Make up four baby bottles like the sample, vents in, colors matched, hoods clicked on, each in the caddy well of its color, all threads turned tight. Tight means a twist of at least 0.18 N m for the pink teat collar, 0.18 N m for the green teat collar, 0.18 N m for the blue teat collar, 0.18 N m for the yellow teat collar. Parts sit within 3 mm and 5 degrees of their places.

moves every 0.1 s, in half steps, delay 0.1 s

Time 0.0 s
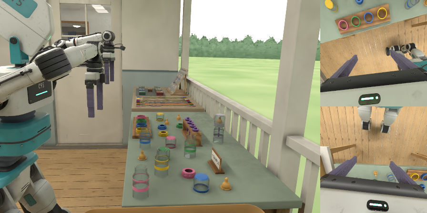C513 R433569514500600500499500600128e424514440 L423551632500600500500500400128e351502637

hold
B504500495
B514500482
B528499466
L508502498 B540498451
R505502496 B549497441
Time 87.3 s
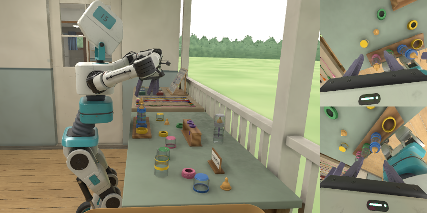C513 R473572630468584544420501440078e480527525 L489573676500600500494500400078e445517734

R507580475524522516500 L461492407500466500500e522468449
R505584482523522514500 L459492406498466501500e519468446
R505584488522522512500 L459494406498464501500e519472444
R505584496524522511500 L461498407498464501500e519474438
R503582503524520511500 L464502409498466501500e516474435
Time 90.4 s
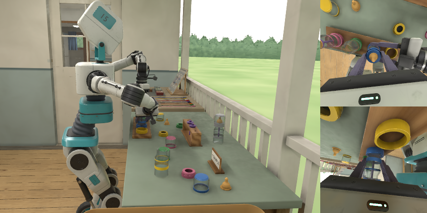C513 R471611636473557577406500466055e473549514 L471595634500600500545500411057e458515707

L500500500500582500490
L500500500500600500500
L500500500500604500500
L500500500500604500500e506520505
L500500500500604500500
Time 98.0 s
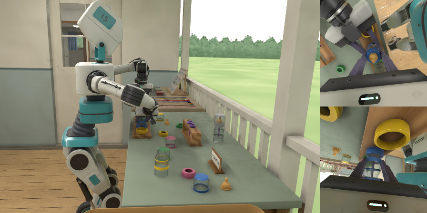C513 R471610636472557577406500466055e473549514 L472596634500600500404500528057e461529709

L498500501500606500500
L498500501500606500500
L500500500500608500500e502510499
L498500499500608500500
L498500499500610500504
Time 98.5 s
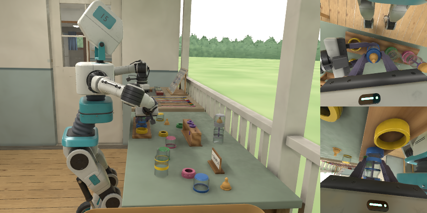C513 R471611636474557578405500468055e473549514 L471596634500600500472500596056e462533708

L500500500500610500504
L501500502500606500500e501508498
R498500499500492500504 L500502500500584500500
L500502500500560500504
L500502500500538500500
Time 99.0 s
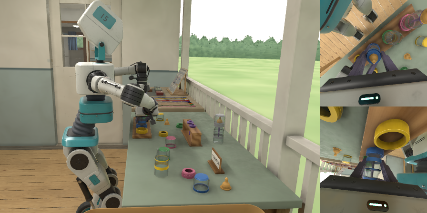C513 R471611636473557578405500467054e473549514 L472596634500600500549500587056e463535708

L498500501500528500504
R498500501500496500500 L498500501500522500500
L500500500500518500500
L500500500500512500500
hold
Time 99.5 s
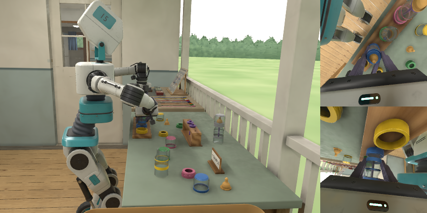C513 R471611636474557578405500469054e472549514 L471596634500600500561500579056e463536708

hold
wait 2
R498500501500494500524 L499500498498506501514
hold
hold
L499502498500506500500
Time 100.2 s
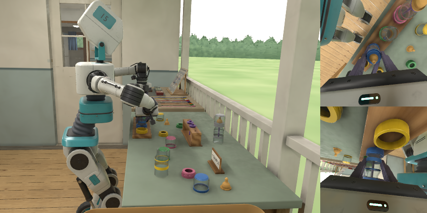C513 R471610636473557578405500467070e473549514 L471596634500600500562500578069e463536708

hold
hold
R503496489 L501490502
R512486469 L501474502
R519474452498498499460 L500454500
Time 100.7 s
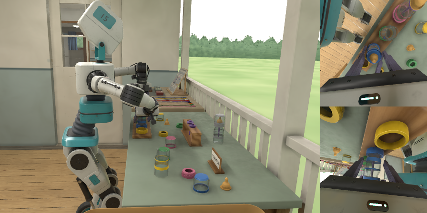C513 R472609633472557577406500466078e470549512 L471593634500600500563500577070e463535708

R524464442496494499460 L500438500
R529458451491488497460 L500436500500500500469
R534458473483480493500 L500442500e493458496
R540462488481474491500e549470537 L500460500500484500500e487444498
R546466492480472489473 L502482501500454500500e486452502
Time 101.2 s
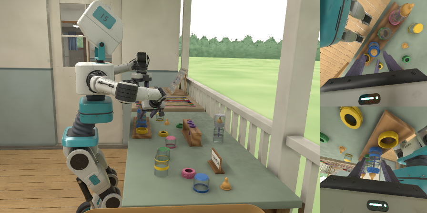C513 R480599623465566566412500453039e470543512 L471578634500600500560500580066e461524707

R550472491479474487500 L500496500500436500500e490472503
R553476490479474487500 L500500500500430500500
R555480489481474487500 L509498508500442500500
R557484489483474484500 L523494522500462500500
R560486490482474482500 L540498536500474500500
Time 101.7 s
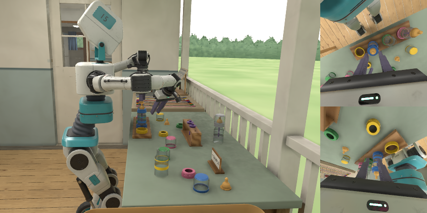C513 R495592620461581543426500432034e483536526 L474577636500600500511500599039e459520709

R562488490484474482500 L558510551500472500500
R564490489484474482500 L567522561500468500500e491512538
R564494489484474482500 L569530561500468500500e492514534
R564494489486474481500 L568534559500468500500e494520529
R565496488488474481500 L566538557500468500500e497524524
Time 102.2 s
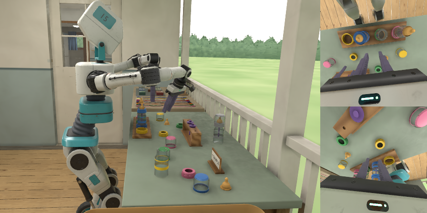C513 R512589617467592521446500416034e491530541 L491583651499600500482500598039e457524718

R566496490489474478500 L564542558501468498500e498524520
R566498490489474478500 L561546555501468498500e498524515
R568498490491474478500 L558552551499468498500e503528510
R569500492493474477500 L557560550499468498500e505542509
R569504492493474477500 L546562542500468500500
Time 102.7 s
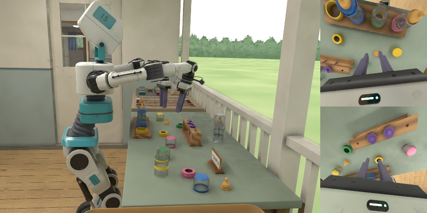C513 R531589614482598507469501405034e494526553 L508597666499600500452500588039e457532722

R569506492493474477500 L534560529502472499500
R561510494495476478500 L520554517501482498500
R551514495496480480500 L509544508
R535522498498486486500 L503532503
R515530500500494492500 L500524500
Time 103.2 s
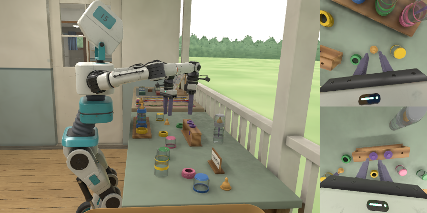C513 R546592613499600500489500401034e495527557 L513610671500600500440500580039e458540722

R504532499 L499514498
R500524500
R500514500 L500502500
R500506500
L500500500
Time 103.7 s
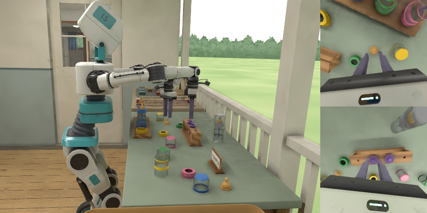C513 R546598613500600500489500401034e496529557 L513612671500600500441500580039e458541722

hold
hold
R496514501 L498520499
R492528502 L493540498
R494530502 L495546497
R498520501500498500500 L498540499
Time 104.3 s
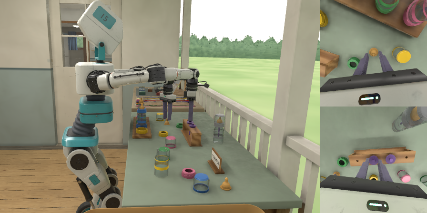C513 R545602613500600500489500401034e496531556 L512619670500600500441500580039e458545722

L500532500e501510498
R500502500 L500522500
R500500500
hold
R500500500500500500497 L500500500500498500497
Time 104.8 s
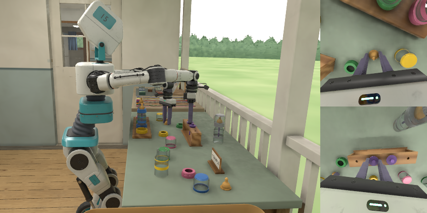C513 R545603613500600500490500401034e496532556 L512624670500600500441500580039e458546722

R500500500500500500496 L501500502500498500496
hold
R500500500500500500497
hold
R500500500500500500497 L500500500500500500497
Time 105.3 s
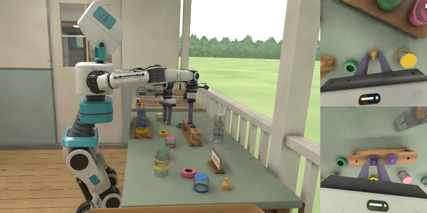C513 R545603613500600500490500401027e496532556 L512624670500600500440500580035e458546722

hold
R500500500500500500497 L500500500500500500497
hold
R500500500500500500497 L500500500500500500497
hold
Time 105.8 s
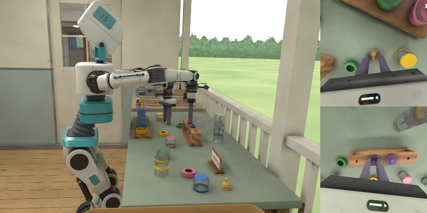C513 R545603613500600500490500401018e496532556 L512624670500600500440500580029e458546722

R500500500500500500497
hold
R500500500500500500497 L500500500500500500497
hold
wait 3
R500476500 L499476502500498500497
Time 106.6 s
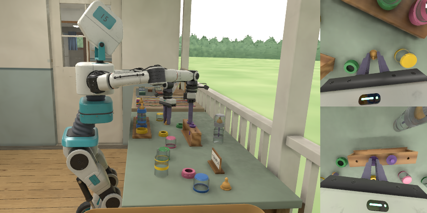C513 R545603613500600500490500401014e496532556 L512624670500600500440500580026e458546722

R500450500 L498450507500494500496
R500422500 L494424521500486500508
R498408501e493454511 L488412537500478500500
R494404506500496500500 L485412555501476502508
R483414512500490500500 L481416562501474502500e469454541
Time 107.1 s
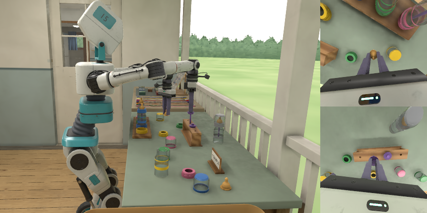C513 R545583613500600500491500400014e494522557 L510604678501600500429500570024e454537729

R459438523499480502500 L481422568501474502500e463458543
R434460537499472502500 L480428573501474502500e459466544
R424474546500466500500 L478434578501474502500e458472542
R422480547500466500500 L476440580500474500500e455476543
R422482547500466500500 L479458573500478500500e459486538
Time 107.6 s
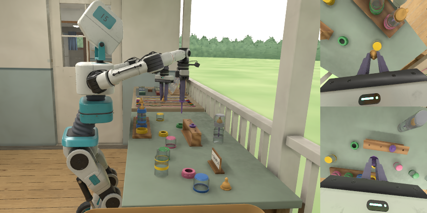C513 R528571623500600500517500401014e492516558 L504585699501600500413501550024e442528741

R420482547501466502500 L483478562501482502500e467496529
R420484547501466502500 L490492536e485498513
R422484547501466502500
R422484547501464502500
R422486547501464502500
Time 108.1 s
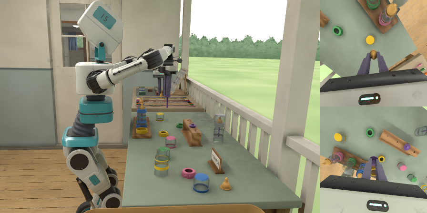C513 R506567636500600500548500412014e491512563 L501582707500600500410500543024e438527745

R420486547501466502500
R420488547500466500500
R420488547500466500500
R420490547501466502500
R420492547501466502500
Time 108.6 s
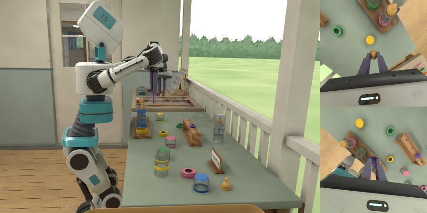C513 R484563649500600500574500433014e490509575 L501582707500600500410500543024e438527745

R422496547501466502500e486484550
R433502539501470502500e487488546
R447510531500476500500e493498538
R470522518502486499500
R490530507 L500500500500498500500
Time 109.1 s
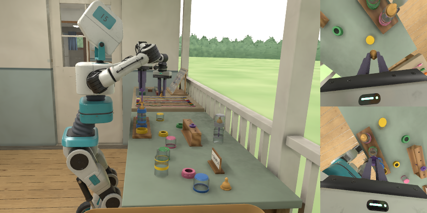C513 R468565659501600500588499453014e488507586 L501582707500600500410500543024e438527745

R500528500501500502500
R502520499
R500510500
hold
R500500500
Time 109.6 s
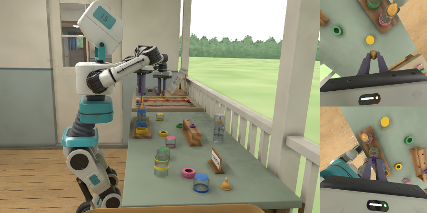C513 R468570659500600500588500453014e489509586 L501582707500600500409500542024e438527745

hold
R500506500
R502530499
R502560499
R502578499
R500582500
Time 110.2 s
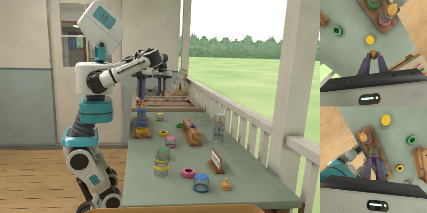C513 R469579659500600500588500453014e490512586 L501582707500600500409500542024e438527745

R500562500
R500538500
R500520500
R500514500
hold
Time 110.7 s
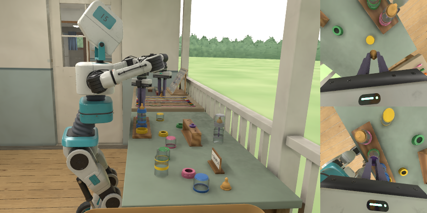C513 R469592659500600500588500453014e493519587 L501582707500600500409500542024e438527745

R500502500
hold
hold
R500502500500500500516
hold
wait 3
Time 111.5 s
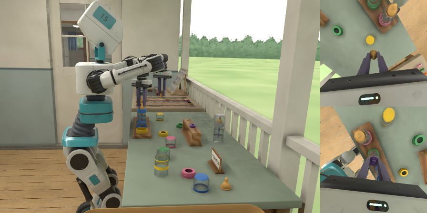C513 R469592659500600500588500453030e493519587 L501582707500600500409500542024e438527745

hold
R500486500500500500540
R500462500500500500540
R508448479500496500527 L495494491
R522450441500488500500 L484484474
R534460412500480500500 L468478451
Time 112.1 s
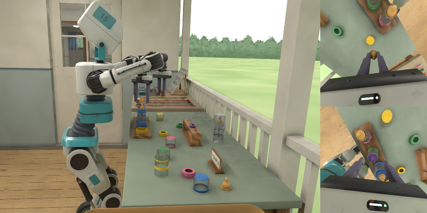C513 R471583653500600500590500457079e493516580 L500581705500600500409500542024e438526745

R538476398500478500500 L453480429
R538488398498480501500 L443486417
R538494398498480501500e491516394 L441490416e509480487
R539500396498478501500e484520394 L440494414e513478479
R539504396498478501500e477526396 L442496411e519482473
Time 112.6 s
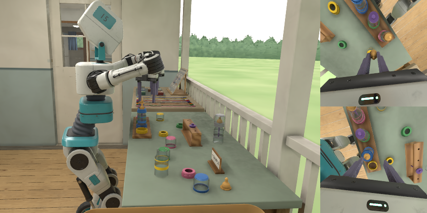C513 R481579625500600501597500476079e492519550 L485577683501600500409500542024e440522742

R540506398498480501500 L442500411e524484468
R540508398498480499500 L442502413e526484463
R538510398498480499500 L446508420e526486463
R538510398498480501500 L455518434
R538512398498478501500 L470526455
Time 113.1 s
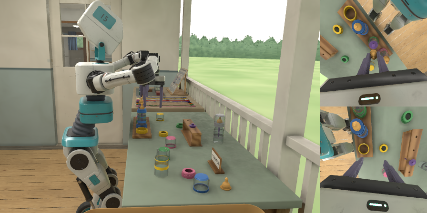C513 R492581597500600501600500495079e480529524 L470579661500600501409500542024e446518732

R538514398498478501500 L488532481
R538516398498480499500 L497530497
R539516400498480499500 L501524502
R539516400498478501500 L500516500
R541518400500478500500
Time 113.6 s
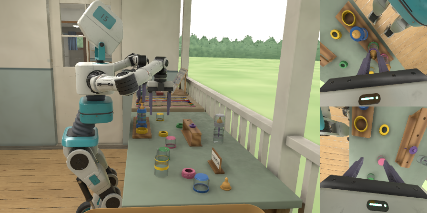C513 R502585569499600501599501516079e464538508 L469586659500600500409500542024e448521731

R540520398499480498500
R538520398498480499500
R539520400498478499500
R539522402498478499500
R539524402498480499500
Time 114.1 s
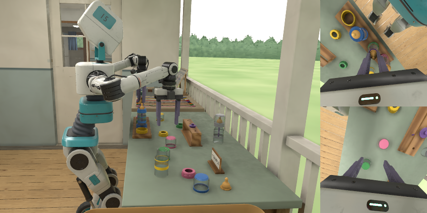C513 R513591542499600501594500535079e453542501 L469586659500600500409500542024e448521731

R539526400499480498500
R539526402499478498500
R539526402498478499500
R540528404498480499500
R539530402498480499500
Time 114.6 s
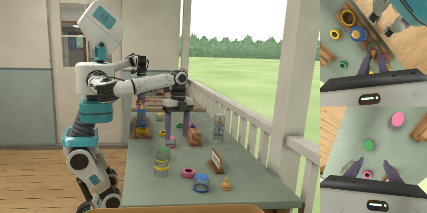C513 R522598517499600501586500551079e450543500 L469586659500600500409500542024e448521731

R540534404499478498500
R540536406499478498500e529494514 Le500500500
R537540416498480499500
R531540432497482497500
R522544456498488499500
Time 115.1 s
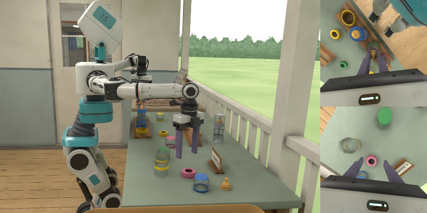C513 R532609491499600501574500568079e458543504 L469586659500600500409500542024e448521731

R513540481
R506532498
R502524501
R502514501499500498500
R502506501
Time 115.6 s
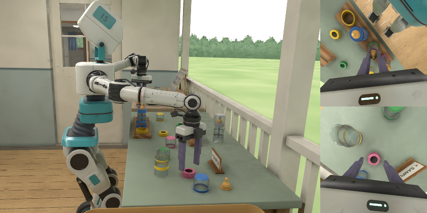C513 R533617488500600500572500569079e460544505 L469586659500600500409500542024e448521731

hold
hold
R499520502 L502514499
R499540504 L504526501500502500500
R501540502 L502526501
R501528502 L500518500
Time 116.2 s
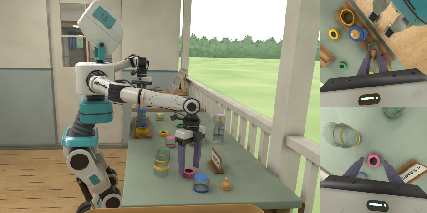C513 R533622489500600500572500569079e461545505 L469589659500600500410500543024e449523731

R500514500 L500516500
R500506500 L500514500500500500508
R500500500 L500500500500500500508
R500500500500500500497 L500500500500500500508
R500500500500500500496
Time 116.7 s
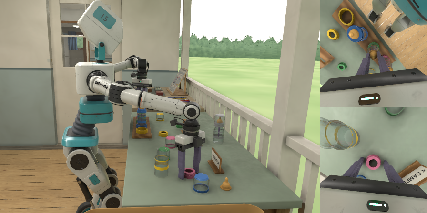C513 R533625489500600500572500569079e461546505 L469591659500600500410500543028e449524731

L500500500500500500508
hold
R500500500500500500497
L500500500500500500508
R500500500500500500497
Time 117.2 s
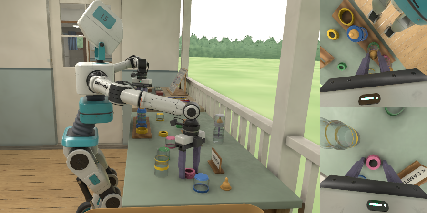C513 R533625489500600500572500569072e461546505 L469591659500600500410500543029e449524731

hold
R500500500500500500497
hold
R500500500500500500497
hold
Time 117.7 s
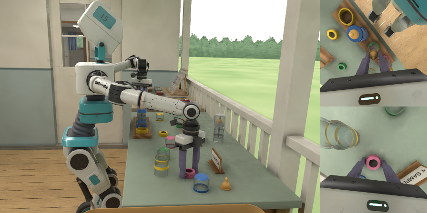C513 R533625489500600500572500569062e461546505 L469591659500600500410500543030e449524731

R500500500500500500497
hold
R500500500500500500497
hold
R500500500500500500497
